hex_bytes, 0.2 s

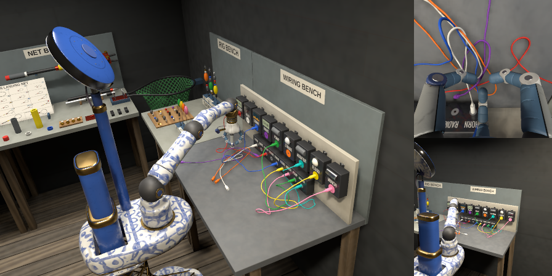R 45 1038 1752, -2 100 0, 14 1 99, 24, tips 0 -20 133, 18 10 133, -17 10 133. Base. Camera 1930, -5 49 87, 99 10 0

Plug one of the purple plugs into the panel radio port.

7F080A8B3800800800D49800800800800800800800800800800800800
